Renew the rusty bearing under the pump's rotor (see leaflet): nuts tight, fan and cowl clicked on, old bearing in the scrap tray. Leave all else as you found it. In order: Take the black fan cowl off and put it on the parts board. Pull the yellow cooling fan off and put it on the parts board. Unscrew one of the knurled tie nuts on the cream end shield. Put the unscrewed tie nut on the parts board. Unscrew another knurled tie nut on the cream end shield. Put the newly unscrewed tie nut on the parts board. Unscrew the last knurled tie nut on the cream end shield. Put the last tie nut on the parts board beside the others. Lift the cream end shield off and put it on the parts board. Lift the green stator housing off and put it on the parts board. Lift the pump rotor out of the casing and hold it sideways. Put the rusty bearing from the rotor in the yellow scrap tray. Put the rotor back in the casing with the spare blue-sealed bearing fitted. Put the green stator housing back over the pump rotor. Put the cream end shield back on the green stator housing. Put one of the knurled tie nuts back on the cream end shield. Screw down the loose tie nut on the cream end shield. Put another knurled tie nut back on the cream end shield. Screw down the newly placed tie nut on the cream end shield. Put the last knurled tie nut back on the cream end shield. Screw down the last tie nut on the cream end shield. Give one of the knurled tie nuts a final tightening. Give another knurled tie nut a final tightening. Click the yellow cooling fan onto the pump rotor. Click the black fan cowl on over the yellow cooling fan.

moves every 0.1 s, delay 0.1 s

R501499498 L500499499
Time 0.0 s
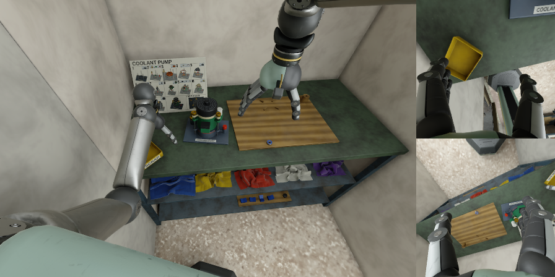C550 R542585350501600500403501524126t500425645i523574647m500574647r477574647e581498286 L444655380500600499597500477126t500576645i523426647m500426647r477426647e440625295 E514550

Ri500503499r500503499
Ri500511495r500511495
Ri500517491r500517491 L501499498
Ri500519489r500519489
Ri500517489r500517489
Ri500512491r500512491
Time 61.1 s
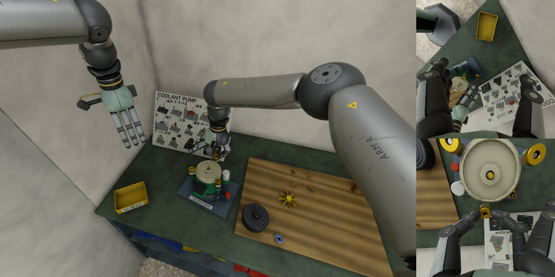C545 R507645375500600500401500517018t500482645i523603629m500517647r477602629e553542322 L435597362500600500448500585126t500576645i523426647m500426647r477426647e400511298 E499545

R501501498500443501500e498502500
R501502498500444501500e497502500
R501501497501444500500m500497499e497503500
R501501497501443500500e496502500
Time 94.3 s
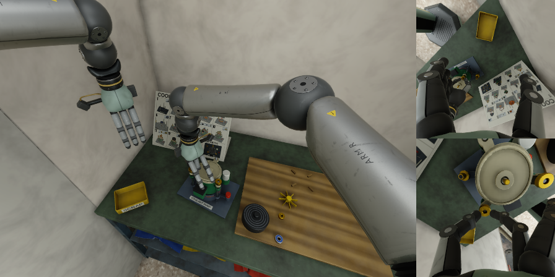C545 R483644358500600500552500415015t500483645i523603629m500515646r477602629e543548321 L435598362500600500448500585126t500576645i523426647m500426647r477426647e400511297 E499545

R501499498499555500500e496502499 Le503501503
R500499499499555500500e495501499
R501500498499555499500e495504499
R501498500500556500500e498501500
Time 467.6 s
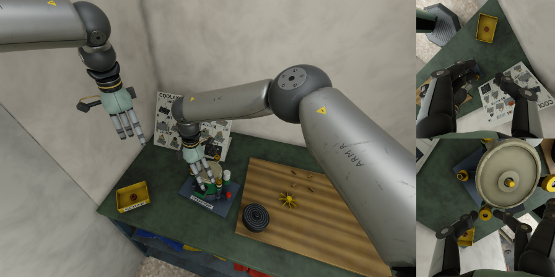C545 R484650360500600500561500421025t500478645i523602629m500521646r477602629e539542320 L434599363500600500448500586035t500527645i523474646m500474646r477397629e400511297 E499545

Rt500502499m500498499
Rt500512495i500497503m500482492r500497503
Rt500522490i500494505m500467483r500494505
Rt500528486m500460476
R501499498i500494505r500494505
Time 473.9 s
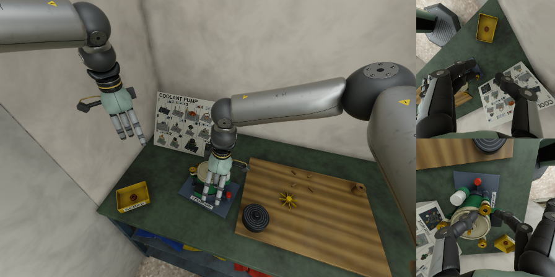C545 R510647346500600501468500405029t500476644i523603629m500523647r477603629e572542321 L434599363500600500448500586035t500527645i523474646m500474646r477397629e399511297 E499545

R501509498
R501507499
R501504499
hold
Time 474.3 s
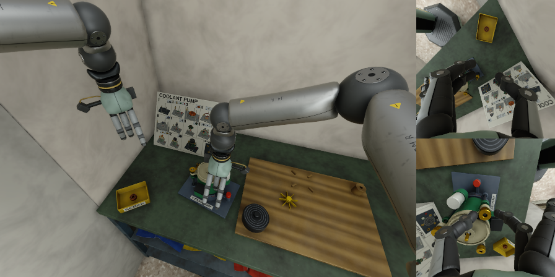C545 R510650345501600500469500405029t500476644i523603629m500523647r477603629e571544321 L434599363500600500448500586035t500527645i523474646m500474646r477397629e399511297 E499545

Rt500499501
hold
Rt500500501m500498500
Rt500504500m500495500
Rt500505500
Rt500505500m500495500
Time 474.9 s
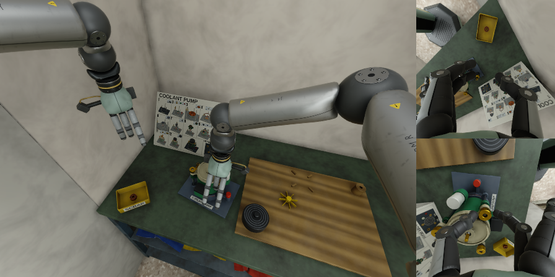C545 R510650345500600500469500405026t500477645i523603629m500520647r477603629e571544322 L434599363500600500448500586035t500527645i523474646m500474646r477397629e399512298 E499545

Rt500505500m500496500
Rt500506498i500498501m500491497r500498502
Rt500514494i500494505m500478490r500495504
Rt500523489i500494505m500467481r500494505
Rt500522490i500494505m500469483r500494505
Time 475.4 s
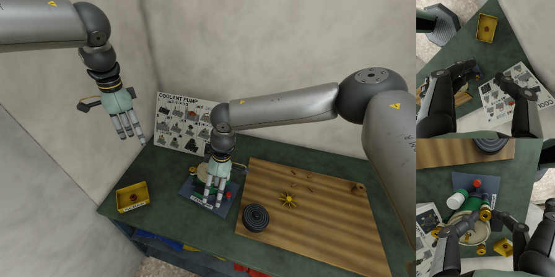C545 R510651345500600500469500405018t500480645i523600631m500516646r477601630e571544321 L434599363500600500448500586035t500527645i523474646m500474646r477397629e399511297 E499545

Rt500523489i500494505m500468482r500494505
Rt500524489i500493505m500466481r500494505
Ri500493504r500493505
Ri500493504
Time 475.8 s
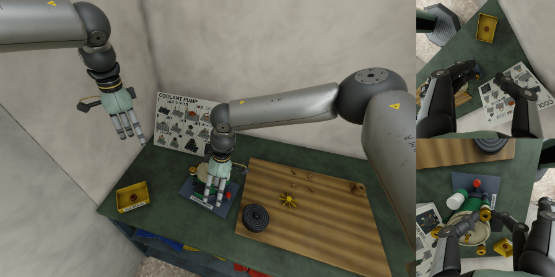C545 R510651345500600500469500405017t500481644i523593637m500515646r477594636e571545321 L434599363500600500448500586035t500527645i523474646m500474646r477397629e399511297 E499545

Ri500493504
R500499498500502500500i500493504r500497502
R500499498500515500500i500493504r500496502
R500498498500528500500t500525488i500493503m500465480
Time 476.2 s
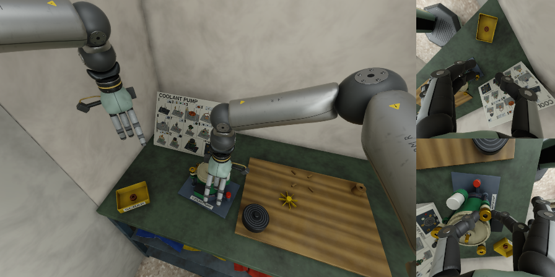C545 R510651345500600500468500405016t500481644i523585641m500515646r477589640e571545321 L434599363500600500448500586035t500527645i523474646m500474646r477397629e399511297 E499545

R500498499500534500500t500527487m500463478
R500499499500536500500i500497502r500496502
R501499499500536500500i500499501r500496502
R501498499500535500500t500526487r500496502e501506500
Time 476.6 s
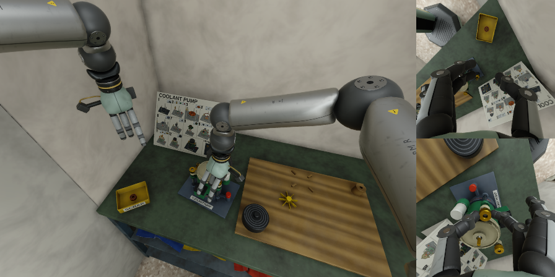C545 R509651345500600500429500430016t500481644i523578645m500515645r477585642e572549321 L434599363500600500448500586035t500527645i523474646m500474646r477397629e399511297 E499545

R501499499500535500500r500496502e498499500 Le504500504
R501499499500535500500e497496500
R501498499500535500500
R501498500500533500500
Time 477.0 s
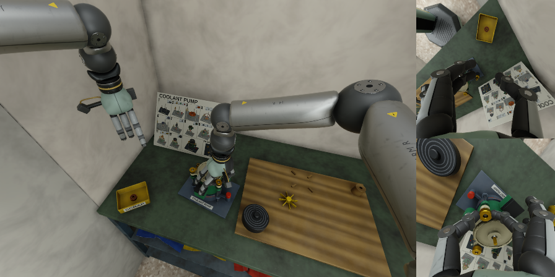C545 R509651345500600500403500475016t500482644i523578645m500516646r477580644e573550322 L434600363500600500448500586035t500527645i523474646m500474646r477397629e399512297 E499545

R501499500500521500500
Rt500525488m500464479r500499500
hold
hold
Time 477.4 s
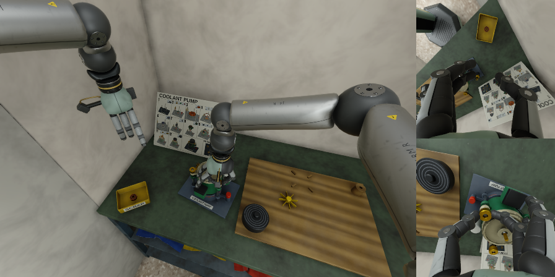C545 R509651346500600500400500506016t500482644i523578645m500516646r477579645e573552322 L434600363500600500448500586035t500527645i523474646m500474646r477397629e399512298 E499545

Rt500513495m500480492
R501498499t500501500m500499500r500500501e497493501
Rt500499500m500501500e495493500
Rr500500501
Rt500499499m500500499r500499500
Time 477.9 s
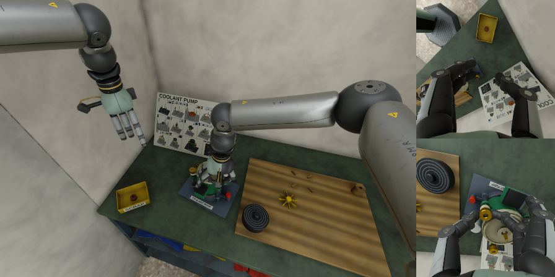C545 R509651346500600500400500506020t500480645i523578645m500518647r477580645e573549322 L434600363500600500448500586035t500527645i523474646m500474646r477397629e399511298 E499545

Rr500499500
Rt500498499m500501499
hold
Rt500499500
Rt500501500e496496501
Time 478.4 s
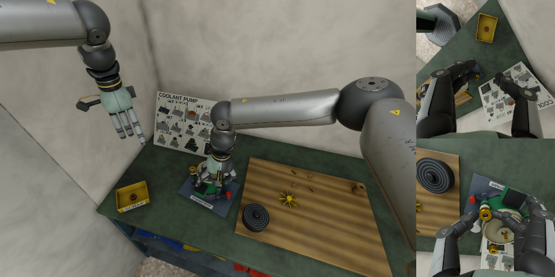C545 R509650346500600500400500506023t500478644i523578645m500519646r477579645e573549322 L434599363500600500448500586035t500527645i523474646m500474646r477397629e399511297 E499545

hold
R501499499i500502499r500502499
R501497498t500500501i500510495m500501501r500510495
R501489499t500499501i500511494r500510494
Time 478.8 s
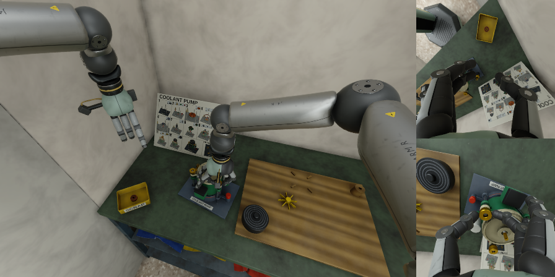C545 R509653346500600500400500506023t500479644i523578645m500519645r477579645e572550322 L434601363500600500448500586035t500527645i523474646m500474646r477397629e399512298 E499545

R501489499r500508495
R501494499i500510493m500501500r500508494
Rt500499500i500511492m500501500r500511492
Ri500511492r500511492
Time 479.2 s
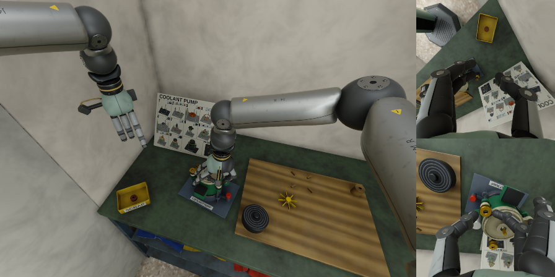C545 R509649346500600500400500506025t500478645i523590639m500520646r477590639e573548322 L434601363500600500448500586035t500527645i523474646m500474646r477397629e399512298 E499545

Ri500508494r500508494
R500499498500490500500t500498500i500505496m500502500r500505496
R500499497500473500500
R501499497500461500500i500502498
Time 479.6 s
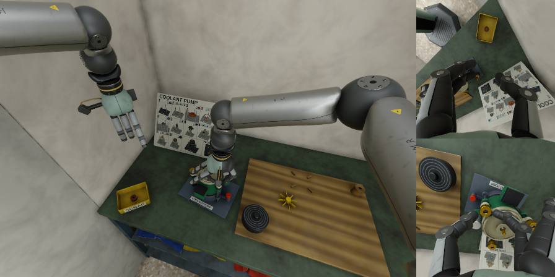C545 R509649346500600500400500500027t500477645i523601631m500521646r477601631e572548321 L434601363500600500448500586035t500527645i523474646m500474646r477397629e399512298 E499545

R501500498501457500500r500501499
R500500498501456501500e492489500
R501499498500456500500
R501499499500456500500
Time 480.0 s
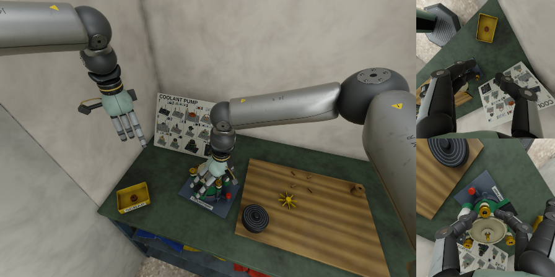C545 R509649345500600500419500442029t500476645i523602629m500523646r477602629e571544321 L434601363500600500448500586035t500527645i523474646m500474646r477397629e399512298 E499545

R501500499500456500500
R501501499500466501500
R501503498500484501500e495497500
R501506498
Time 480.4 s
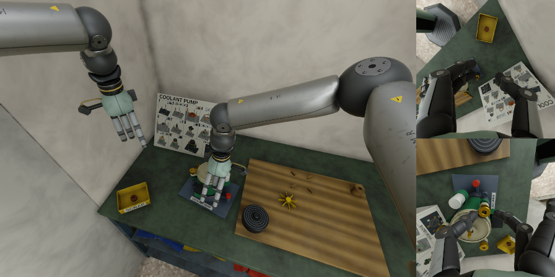C545 R510650345500600499466500406030t500476645i523602629m500523646r477603629e569540321 L434601363500600500448500586035t500527645i523474646m500474646r477397629e399512298 E499545

R501506499501500500500
R501504499
hold
hold
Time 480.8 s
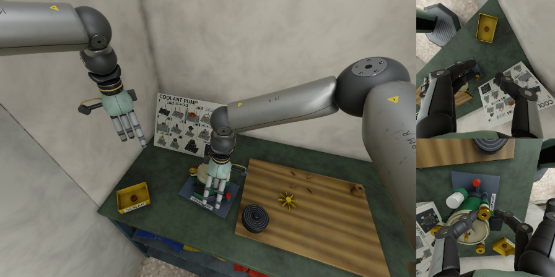C545 R510652345500600500470500405030t500476645i523602629m500523646r477603629e568540321 L434601363500600500448500586035t500527645i523474646m500474646r477397629e399512298 E499545

R501500499
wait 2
Rt500503500m500497500
Rt500504500m500496500
hold
Rt500499500m500496500
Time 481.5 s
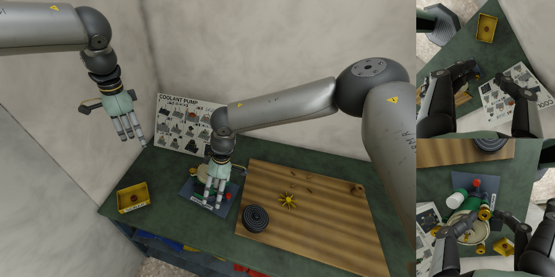C545 R510652345500600500470500405026t500477645i523602629m500520646r477603629e568540321 L434601363500600500448500586035t500527645i523474646m500474646r477397629e399512298 E499545

Rm500496500
Rt500501500m500499500
Rt500509498i500498502m500490497r500498502
Rt500519493i500496504m500476488r500495504
Rt500529487i500494505m500463478r500494505
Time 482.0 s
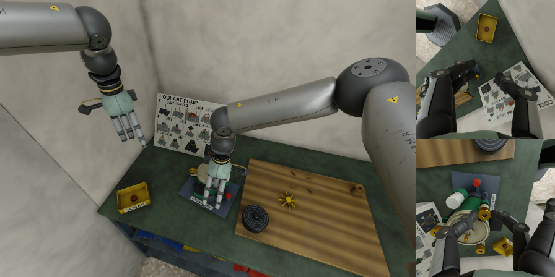C545 R510652345500600500470500405020t500478645i523602630m500516646r477602630e568540321 L434601363500600500448500586035t500527645i523474646m500474646r477397629e399512298 E499545

R500499498t500528486i500494505m500463477r500494505
Rt500528486i500494505r500494505
Ri500494505r500494505
Ri500493505r500493505
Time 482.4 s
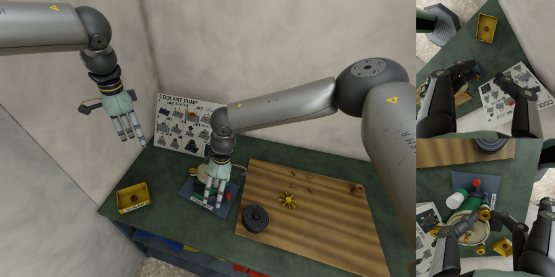C545 R510653345500600500470500405017t500480644i523596635m500515645r477595635e568540321 L434601363500600500448500586035t500527645i523474646m500474646r477397629e399512297 E499545

hold
hold
Ri500496502r500497502
R500499498500508500500i500495503r500496502
R500499498500522500500
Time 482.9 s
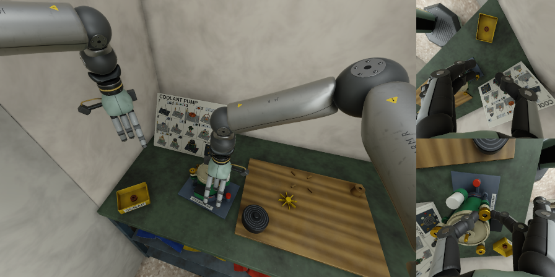C545 R510653345500600500470500405017t500480644i523588640m500515645r477589640e568540321 L434601362500600500448500586035t500527645i523474646m500474646r477397629e399512297 E499545

R500498498500532500500i500495503
R501498498499535500500r500497502
R501499498499536500500i500498501r500496502
R501499498500537500500
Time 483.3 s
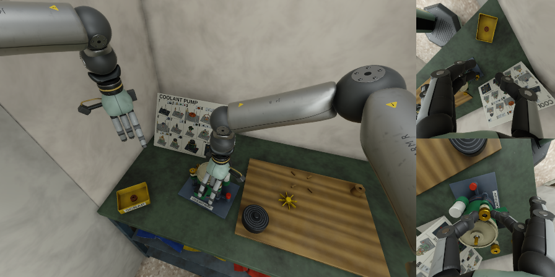C545 R509653345500600500435500424017t500480644i523583643m500515645r477585642e570544321 L434601362500600500448500586035t500527645i523474646m500474646r477397629e399512297 E499545

R501498498500536500500e500508500
R501498498500536500500
R501499499500536500500i500499500r500498501
R501499499500536500500
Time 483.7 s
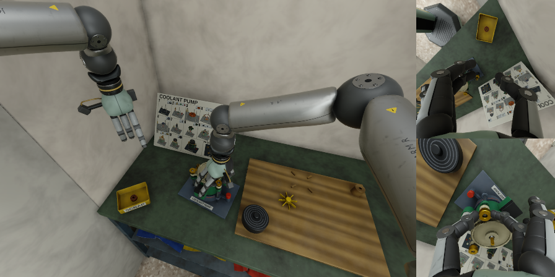C545 R509652345500600500405500468017t500480644i523582644m500515645r477581644e571548321 L434601362500600500448500586035t500527645i523474646m500474646r477397629e399512297 E499545

R501498499500528499500
R502498500500514500500t500527487i500497501
hold
hold
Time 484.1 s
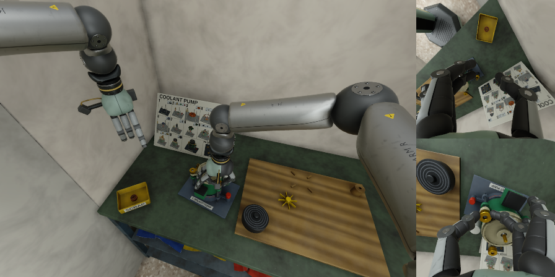C545 R509653345500600499400500506015t500482643i523580644m500515645r477580645e573551322 L434601363500600500448500586035t500527645i523474646m500474646r477397629e399512298 E499545

hold
hold
R501499499500500500500
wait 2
R501499500
